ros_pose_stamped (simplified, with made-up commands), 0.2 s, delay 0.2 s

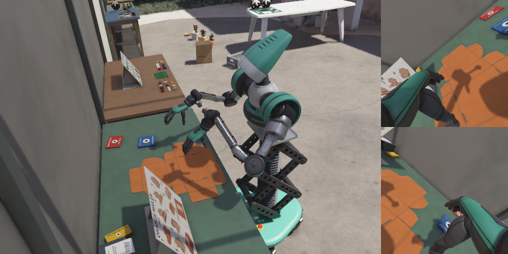R 505 -251 174, 34 6 -94, 93 16 34, 96, tips 15 -12 123, 21 106 124, 4 106 125, -13 107 122, -28 104 102. L 460 74 189, 0 0 -100, -100 0 0, 96, tips 15 12 123, 21 -106 124, 4 -106 125, -13 -107 122, -28 -104 102. Base. Camera 722 1332 1122, -16 -83 -53, -97 24 -8
right_pose: {position: {x: 0.5045, y: -0.2508, z: 0.1744}, orientation: {x: 0.634, y: 0.753, z: 0.133, w: 0.113}}
right_gripper: {position: 0.0960}
right_thumb: {thumb_x: 0.0151, thumb_y: -0.0121, thumb_z: 0.1231}
right_index: {index_x: 0.0211, index_y: 0.1057, index_z: 0.1242}
right_middle: {middle_x: 0.0040, middle_y: 0.1062, middle_z: 0.1253}
right_ring: {ring_x: -0.0125, ring_y: 0.1067, ring_z: 0.1216}
right_little: {little_x: -0.0282, little_y: 0.1044, little_z: 0.1022}
left_pose: {position: {x: 0.4598, y: 0.0735, z: 0.1895}, orientation: {x: -0.707, y: 0.707, z: 0.000, w: 0.001}}
left_gripper: {position: 0.0960}
left_thumb: {thumb_x: 0.0151, thumb_y: 0.0120, thumb_z: 0.1231}
left_index: {index_x: 0.0211, index_y: -0.1057, index_z: 0.1242}
left_middle: {middle_x: 0.0040, middle_y: -0.1062, middle_z: 0.1253}
left_ring: {ring_x: -0.0125, ring_y: -0.1069, ring_z: 0.1216}
left_little: {little_x: -0.0281, little_y: -0.1044, little_z: 0.1022}
base: {forward: 0.0000, left: 0.0000, turn_left: 0.000}

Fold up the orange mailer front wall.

right_pose: {position: {x: 0.5047, y: -0.2510, z: 0.1744}, orientation: {x: 0.634, y: 0.754, z: 0.133, w: 0.113}}
right_gripper: {position: 0.0722}
right_thumb: {thumb_x: 0.0149, thumb_y: -0.0120, thumb_z: 0.1231}
right_index: {index_x: 0.0150, index_y: 0.1057, index_z: 0.1242}
right_middle: {middle_x: 0.0061, middle_y: 0.0444, middle_z: 0.0802}
right_ring: {ring_x: -0.0104, ring_y: 0.0401, ring_z: 0.0771}
right_little: {little_x: -0.0209, little_y: 0.0403, little_z: 0.0792}
left_pose: {position: {x: 0.4599, y: 0.0736, z: 0.1894}, orientation: {x: -0.707, y: 0.707, z: 0.000, w: 0.001}}
base: {forward: -0.0001, left: -0.0001, turn_left: 0.000}
